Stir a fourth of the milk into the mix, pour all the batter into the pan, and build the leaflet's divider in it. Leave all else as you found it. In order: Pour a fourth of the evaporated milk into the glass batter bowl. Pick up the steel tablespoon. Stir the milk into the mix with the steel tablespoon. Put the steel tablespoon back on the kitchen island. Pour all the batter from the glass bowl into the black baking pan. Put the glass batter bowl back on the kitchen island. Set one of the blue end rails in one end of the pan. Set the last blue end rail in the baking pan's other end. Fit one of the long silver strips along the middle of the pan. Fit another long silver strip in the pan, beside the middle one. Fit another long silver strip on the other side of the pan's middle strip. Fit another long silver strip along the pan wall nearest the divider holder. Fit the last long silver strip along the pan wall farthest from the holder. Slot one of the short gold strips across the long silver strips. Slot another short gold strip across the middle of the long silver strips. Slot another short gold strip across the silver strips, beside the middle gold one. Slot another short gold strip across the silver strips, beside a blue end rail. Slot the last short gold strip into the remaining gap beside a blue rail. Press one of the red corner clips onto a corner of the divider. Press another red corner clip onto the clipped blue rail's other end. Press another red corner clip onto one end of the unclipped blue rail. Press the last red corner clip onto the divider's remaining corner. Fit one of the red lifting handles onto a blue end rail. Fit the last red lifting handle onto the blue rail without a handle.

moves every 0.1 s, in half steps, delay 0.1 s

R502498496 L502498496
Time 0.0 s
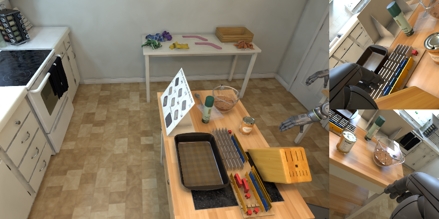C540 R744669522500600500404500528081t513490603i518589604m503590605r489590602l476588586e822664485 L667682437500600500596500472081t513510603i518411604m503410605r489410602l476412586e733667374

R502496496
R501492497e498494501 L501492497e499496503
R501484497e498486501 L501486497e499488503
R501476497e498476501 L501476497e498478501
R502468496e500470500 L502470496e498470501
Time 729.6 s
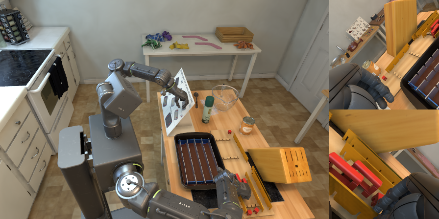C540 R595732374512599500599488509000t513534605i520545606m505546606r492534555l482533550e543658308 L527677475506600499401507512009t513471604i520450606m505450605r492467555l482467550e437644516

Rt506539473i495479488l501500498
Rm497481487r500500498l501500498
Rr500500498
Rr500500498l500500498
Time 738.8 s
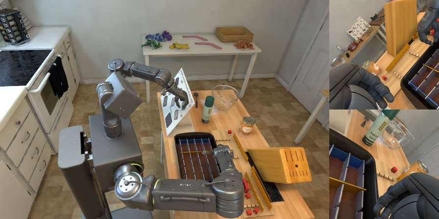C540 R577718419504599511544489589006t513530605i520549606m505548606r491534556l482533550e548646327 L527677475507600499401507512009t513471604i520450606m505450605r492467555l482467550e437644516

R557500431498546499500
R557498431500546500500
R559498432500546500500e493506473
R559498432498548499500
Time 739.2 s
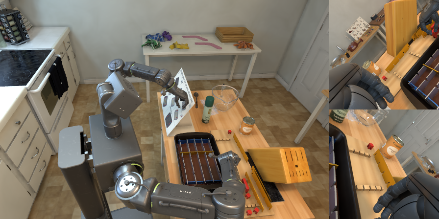C540 R587718407506599509566489574006t513530605i520549606m505548606r491534556l482533550e547649320 L527677475507600499401507512009t513471604i520450606m505450605r492467555l482467550e437644516

R559498432498548499500
R559498432499546497500
R559498432499546497500
R557500431498546499500
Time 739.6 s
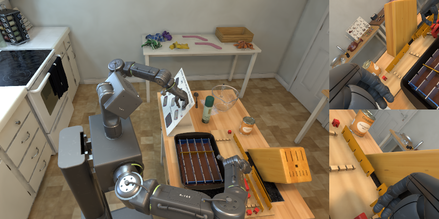C540 R598718396508599507584489553006t513530605i520549606m505548606r491534556l482533550e546650316 L527677475506600499401507512009t513471604i520450606m505450605r492467555l482467550e437644516

R559498432498546499500e500500500
R559502432498546499500
R557508436498546499500
R546532446498538499500
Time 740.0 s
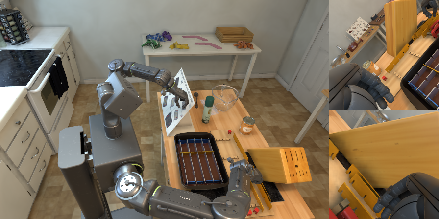C540 R608718384510599504595489528006t513530605i520549606m505548606r491534556l482533550e545651314 L528677475507600499401507512009t513471604i520450606m505450605r492467555l482467550e437644516

R533552460498528499500
R517548477
hold
hold
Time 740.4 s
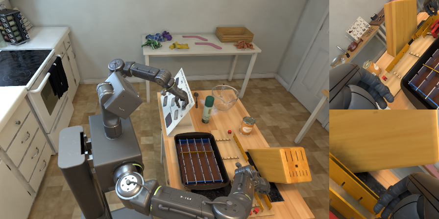C540 R615725376510599501599490510006t513530605i520549606m505548606r491534556l482533550e546655316 L528677475506600499401507512009t513471604i520450606m505450605r492467555l482467550e437644516

hold
hold
hold
hold
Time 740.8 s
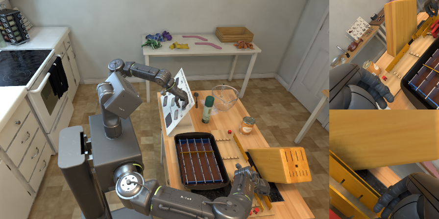C540 R615726376511599501599489509006t513530605i520549606m505548606r491534556l482533550e546656316 L527677475507600499401507512009t513471604i520450606m505450605r492467555l482467550e437644516

hold
hold
R497498501
hold
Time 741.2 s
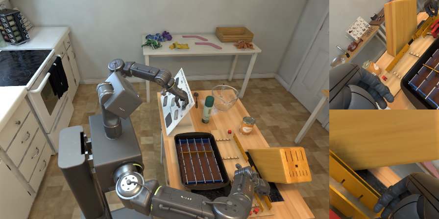C540 R616726376511599501599489509006t513530605i520549606m505548606r491534556l482533550e546656316 L528677475506600499401507512009t513471604i520450606m505450605r492467555l482467550e437644516

hold
hold
R498512499501500494500
R496524498503500488500
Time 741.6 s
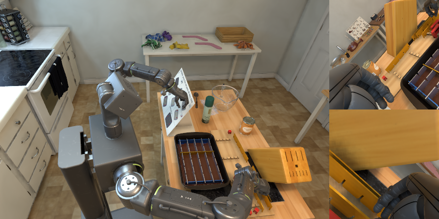C540 R615726376511599501599489509006t513530605i520549606m505548606r491534556l482533550e547656316 L528677475506600499401507512009t513471604i520450606m505450605r492467555l482467550e437644516

R496530498503502488500
R496526498501502492500
R498516499e504506511
hold
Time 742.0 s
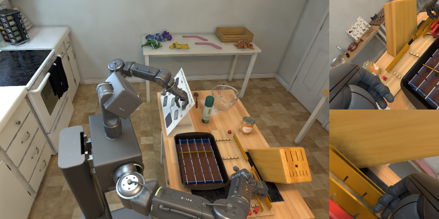C540 R615731376516599502598484508006t513530605i520549606m505548606r491534556l482533550e547659316 L528677475506600499401507512009t513471604i520450606m505450605r492467555l482467550e437644516

hold
hold
hold
Rt500505500i500494500m500494500
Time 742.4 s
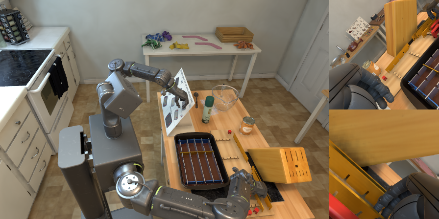C540 R615732377517599501598483508006t513530605i520549606m505548606r491534556l482533550e547659317 L527677475506600499401507512009t513471604i520450606m505450605r492467555l482467550e437644516

hold
Rt500506500i500494500
Rt501507497i498495498m500495497l500500499
Rt503523489i496488494m499488493r500500498l500500498
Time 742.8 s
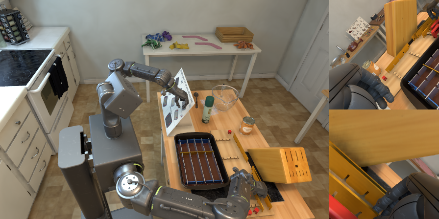C540 R616732377517599501598483508000t513533605i521545606m505545607r491534556l482533550e547659317 L528677475506600499401507512009t513471604i520450606m505450605r492467555l482467550e437644516

Rt505535477i494481489m498482487l501500498
Rt506538474i495479488m499480486r500500497l501501498
Ri495479488m500480486l501501498
Rr500500498
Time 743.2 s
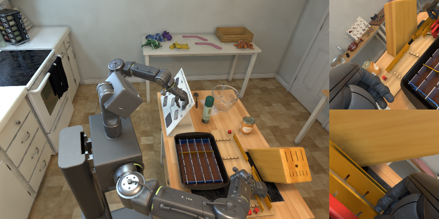C540 R616732377517599501598483508000t513535604i520544605m505545605r491534554l482533548e547659317 L528677475506600499401507512009t513471604i520450606m505450605r492467555l482467550e437644516

Rr500500498l500500498
Rr500500498l500500498
hold
R496494498r500500498l500500498
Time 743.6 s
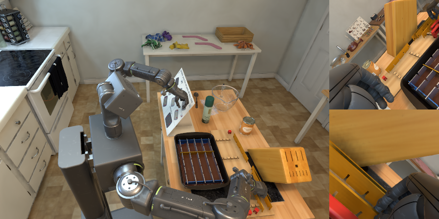C540 R616732377517599501598483508000t513535604i520544605m505545605r492534551l482534546e547659317 L528677475506600499401507512009t513471604i520450606m505450605r492467555l482467550e437644516

R496472498
R496442498500498500500
R491412505500494500500r500501498l500501499
R483398512500488500500e490450484
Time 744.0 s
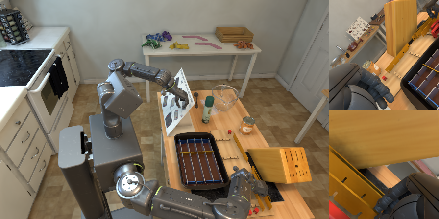C540 R616728376517599501598483509000t513535604i520544605m505544605r492534550l482533544e546657316 L528677475506600499401507512009t513471604i520450606m505450605r492467555l482467550e437644516

R468422527499476502500e489454486
R453456540498464504500
R443484549497456503500
R439496554497454503500
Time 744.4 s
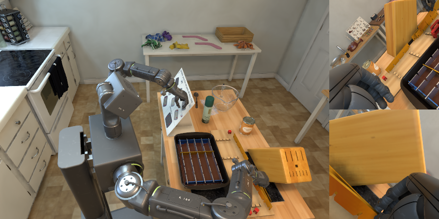C540 R611715381516599503596484521000t513535604i520544605m505544605r492535548l482534544e544650313 L527677475506600499401507512009t513471604i520450606m505450605r492467555l482467550e437644516

R437498553498452504500r500501499l500501499
R437498553498452504500
R437498553498452504500
R436500555498452504500e502484514
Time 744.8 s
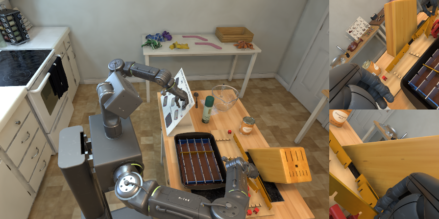C540 R601714390514599505587486547000t513535604i520544605m505544605r492535547l481535543e544649312 L528677475506600499401507512009t513471604i520450606m505450605r492467555l482467550e437644516

R438500555498452504500
R438498555498452504500
R439498554498452504500
R436498555498452504500
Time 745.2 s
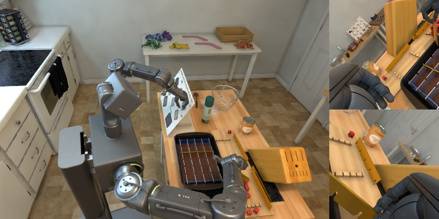C540 R590714400510599507571488570000t513535604i520544605m505544605r492536547l481535543e544646314 L528677475506600499401507512009t513471604i520450606m505450605r492467555l482467550e437644516

R436498555498452504500
R436498555498452504500e510500531
R438500555498452504500e512508532
R436500555498452504500
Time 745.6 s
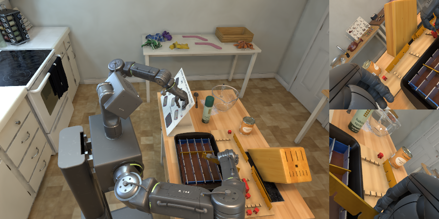C540 R579714409506600507548491587000t513535604i520544605m505544605r492536547l481535543e546644319 L527677475506600499401507512009t513471604i520450606m505450605r492467555l482467550e437644516

R437498553498452504500
R436498555498452504500
R439498554498452504500
R439504554498452504500
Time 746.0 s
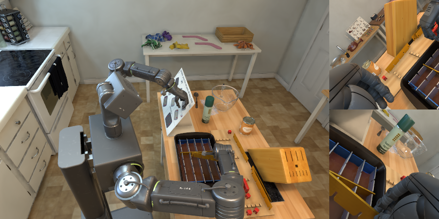C540 R569714419502600507522493597000t513535604i520544605m505544605r492536547l481535543e548646325 L528677475506600499401507512009t513471604i520450606m505450605r492467555l482467550e437644516

R448524542499460502500
R462544531499470502500
R477540518e506530525
R489524506500492500500e503514517
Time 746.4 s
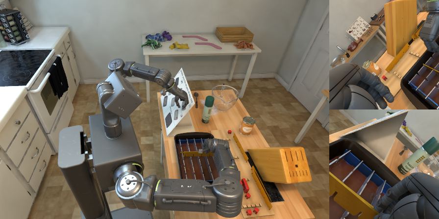C540 R560718427499600505497494600000t513535604i520544605m505544605r492536547l481535543e550653332 L527677475506600499401507512009t513471604i520450606m505450605r492467555l482467550e437644516

hold
hold
hold
hold
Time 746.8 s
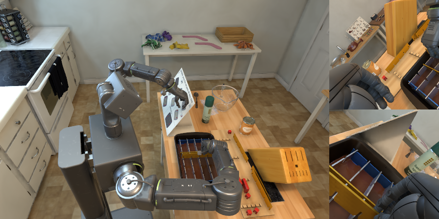C540 R559721428499600505494495600000t513535604i520544605m505544605r492536547l481535543e550654333 L527677475507600499401507512009t513471604i520450606m505450605r492467555l482467550e437644516

hold
R499504497508502501500
R500512496514502502500
R500522496514502502500
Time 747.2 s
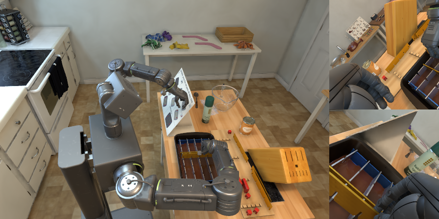C540 R559721428499600506494494600000t513535604i520544605m505544605r492536547l481535543e550655333 L527677475506600499401507512009t513471604i520450606m505450605r492467555l482467550e437644516

R500530496
R499534497
R498536499
R496532498
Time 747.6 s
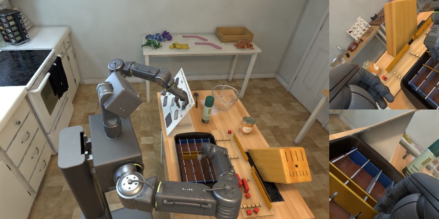C540 R559726428498599513495487599000t513535604i520544605m505544605r492536547l481535543e550660331 L527677475506600499401507512009t513471604i520450606m505450605r492467555l482467550e437644516

R496528498
R497524497
R499520497
R499512497
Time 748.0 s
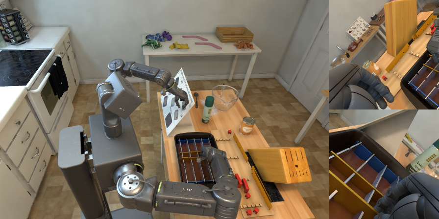C540 R559731428498599512495488599000t513535604i520544605m505545605r492536547l481535543e550663332 L527677475506600499401507512009t513471604i520450606m505450605r492467555l482467550e437644516

R498506499
hold
hold
hold
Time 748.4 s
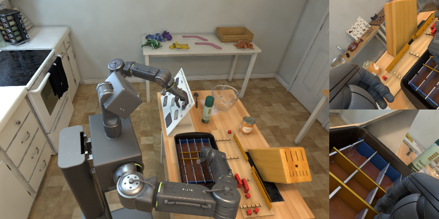C540 R559733428498599512495487599000t513535604i520544605m505544605r492536547l481535543e550664332 L527677475507600499401507512009t513471604i520450606m505450605r492467555l482467550e437644516

hold
Rt502520490i497489495m499489494
Rt500501500i500499500m500499500
Rt500499500i500501500m500501500
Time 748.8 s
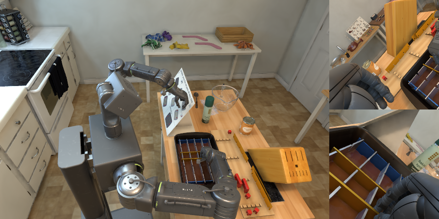C540 R559733428498599512495487599000t513535604i520544605m505545605r492536547l481535543e550664332 L527677475506600499401507512009t513471604i520450606m505450605r492467555l482467550e437644516

Rt500499500i500502500m501502500
Rt500499499i500502499m500502499
Rt500498499i500503499m500502499
Rt500497500i500504500m500503500
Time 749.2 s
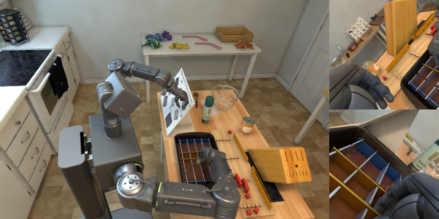C540 R559733428498599512495487599002t513532604i520547606m505547606r492536547l481535543e550664332 L527677475506600499401507512009t513471604i520450606m505450605r492467555l482467550e437644516

Rt500497500
Rr500499502l500500501
Rr500499505l501498504
Rr500499505l501497504
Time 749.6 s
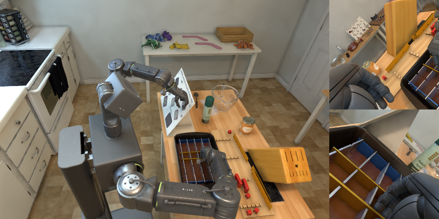C540 R559733428498599512495487599008t513530604i520550605m505550606r492535547l481535543e550664332 L527677475506600499401507512009t513471604i520450606m505450605r492467555l482467550e437644516

Rt500499501l500499503
Rl500500501
Rr500500502l500500501
R499494497i500499500m500499500r500499503l501499503
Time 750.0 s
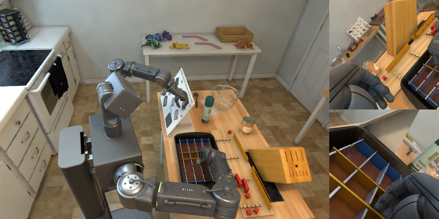C540 R559733428498599512495487599009t513528604i520550605m505550606r492534552l482534547e550664332 L527677475506600499401507512009t513471604i520450606m505450605r492467555l482467550e437644516

R499476497t500502500i500498500r500500502l500500501
R499454497501502498500r500500502l500500501e500468496 Le503496499
R507428494501508498500t500501500l500500501e498448490
R519412491503518499500e495434487
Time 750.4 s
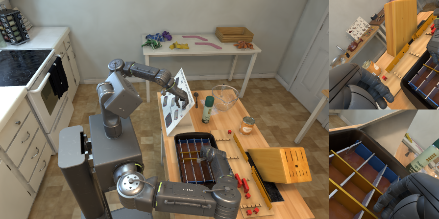C540 R559730428498599513495487599007t513529605i520549606m505549606r492534555l482533548e550662332 L528677475506600499401507512009t513471604i520450606m505450605r492467555l482467550e437644516

R534428487503530499500e493438486
R546456481503538497500
R553482480503544497500
R556494479504546495500
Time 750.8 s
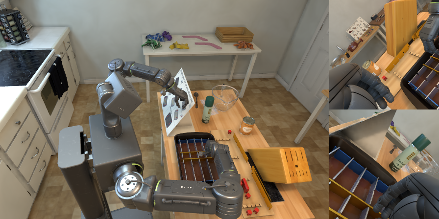C540 R564718427501599514510486599007t513530605i520549605m505549606r492534556l482533550e549651329 L527677475507600499401507512009t513471604i520450606m505450605r492467555l482467550e437643516

R555498481504546495500
R557498482504546495500
R557498480504546495500
R557498480504548495500
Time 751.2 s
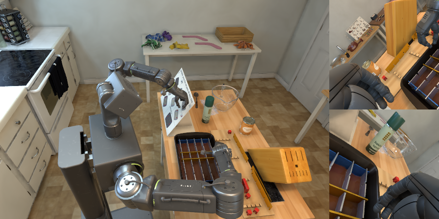C540 R574717424507599515536484592007t513530605i520549605m505549606r492534556l482533550e549649328 L527677475506600499401507512009t513471604i520450606m505450605r492467555l482467550e437643516

R557498480504548495500
R557498480504548495500
R557498480502548495500e504522511
R557498480502548495500e504516515
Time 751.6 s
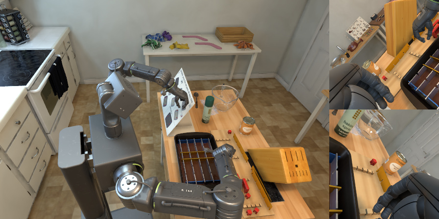C540 R585717421513598514560481578007t513530605i520549605m505549606r492534556l482533550e549654326 L528677475506600499401507512009t513471604i520450606m505450605r492467555l482467550e437643516

R557498482504546495500
R557498482504546495500
R557498482504546495500
R557498482502548495500
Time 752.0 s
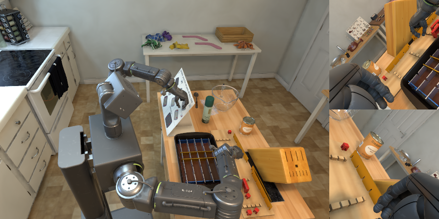C540 R595717417519597512578478558007t513530605i520549605m505549606r492534556l482533550e550657328 L527677475507600499401507512009t513471604i520450606m505450605r492467555l482467550e437643516

R557498482502548495500
R557498482502548495500
R561504481503548497500e504514544
R565510483503544497500e505514553
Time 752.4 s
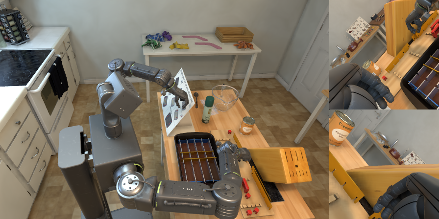C540 R606716414524597507591475533007t513530605i520549605m505549606r492534556l482533550e550660333 L527677475506600499401507512009t513471604i520450606m505450605r492467555l482467550e437643516

R567524488502536496500e501524555
R565538492502528496500e499530556
R561550497
R553554500
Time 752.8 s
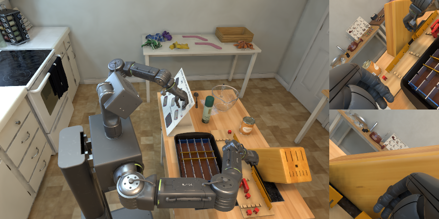C540 R618720412527596503596473511007t513530605i520548605m505549606r492534556l482533550e551663341 L527677475507600499401507512009t513471604i520450606m505450605r492467555l482467550e437643516

R536540499
R516520498
hold
hold
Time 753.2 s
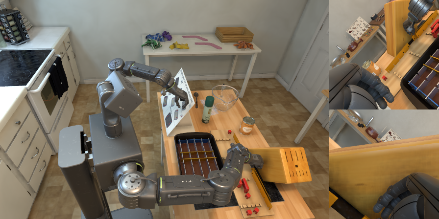C540 R625727412527596502596473508007t513530605i520548605m505549606r492534556l482533550e550668348 L528677475506600499401507512009t513471604i520450606m505450605r492467555l482467550e437643516

hold
hold
R500512500498500504500
R500522500499498506500
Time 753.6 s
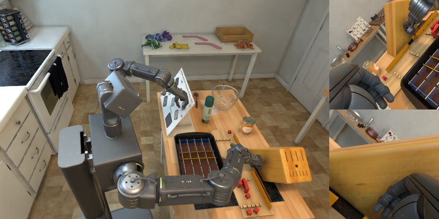C540 R625727412528596503596472508007t513530605i520548605m505549606r492534556l482533550e550669348 L527677475507600499401507512009t513471604i520450606m505450605r492467555l482467550e437643516

R500526500499498506500
R498522499
hold
hold
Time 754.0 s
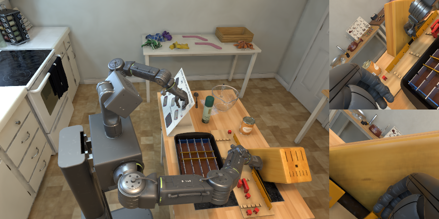C540 R625731413524597502596475509007t513530605i520548605m505549606r492534556l482533550e550671350 L527677475506600499401507512009t513471604i520450606m505450605r492467555l482467550e437643516

hold
hold
hold
hold
